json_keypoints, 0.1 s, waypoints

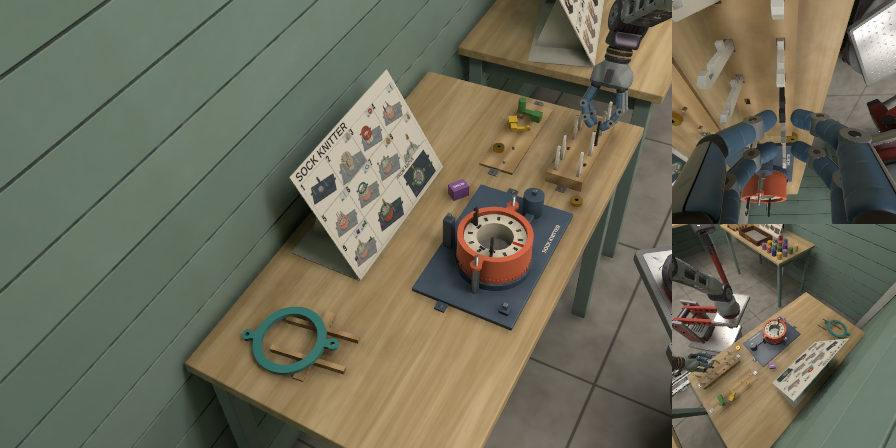R 400 -454 114, 27 37 -89, -81 59 0, 13, tips 18 -14 147, 18 15 146, -18 14 147, -18 -15 146. Camera 1029 940 1335, 2 -69 -72, -99 8 -10
{"arm": {"points": [367.9, -498.6, 220.4, 413.0, -463.9, 113.5, 386.5, -444.7, 113.6], "thumb": [18.3, -14.2, 146.7], "index": [18.4, 14.5, 146.2], "middle": [-18.4, 14.4, 146.5], "ring": [-18.4, -14.7, 146.4]}}

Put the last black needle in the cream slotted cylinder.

{"arm": {"points": [367.9, -498.7, 220.6, 412.6, -463.9, 113.6, 386.5, -445.0, 113.7], "thumb": [18.3, -14.3, 145.9], "index": [18.4, 14.6, 146.1], "middle": [-18.4, 13.4, 145.9], "ring": [-18.4, -13.2, 145.9]}}
